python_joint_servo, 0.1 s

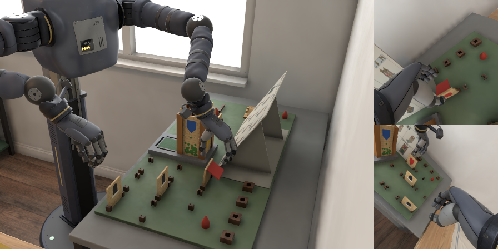R joints 89 80 -99 119 77 -45 13, 481 -300 214, 0 0 -100, 86 50 0, 17, tips 15 31 125, 21 63 125, 4 62 126, -13 63 121, -28 65 109. L joints 88 9 -111 68 63 -65 90, 651 32 131, -10 -4 -99, -94 -31 11, 58, tips 15 -11 125, 21 -83 126, 4 -83 125, -13 -84 122, -27 -86 109. Torso joints 763. Base. Camera 1214 -785 784, -56 68 -48, 76 65 2
right.servo_j([1.549, 1.388, -1.728, 2.073, 1.342, -0.780, 0.232])
right.gripper.move(0.017)
right.move_thumb(0.015, 0.031, 0.125)
right.move_index(0.021, 0.063, 0.125)
right.move_middle(0.004, 0.062, 0.126)
right.move_ring(-0.013, 0.063, 0.121)
right.move_little(-0.028, 0.065, 0.109)
left.servo_j([1.535, 0.156, -1.944, 1.191, 1.100, -1.142, 1.575])
left.gripper.move(0.058)
left.move_thumb(0.015, -0.011, 0.125)
left.move_index(0.021, -0.083, 0.126)
left.move_middle(0.004, -0.083, 0.125)
left.move_ring(-0.013, -0.084, 0.122)
left.move_little(-0.027, -0.086, 0.109)
torso.move(0.763)
base.move(0.000, 0.000, 0.000)

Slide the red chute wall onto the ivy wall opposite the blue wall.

right.servo_j([1.549, 1.389, -1.728, 2.073, 1.343, -0.779, 0.230])
right.move_middle(0.004, 0.062, 0.125)
right.move_ring(-0.013, 0.062, 0.121)
left.servo_j([1.511, 0.149, -1.950, 1.176, 1.078, -1.125, 1.583])
left.move_index(0.021, -0.084, 0.126)
left.move_middle(0.004, -0.083, 0.126)
left.move_little(-0.028, -0.085, 0.110)
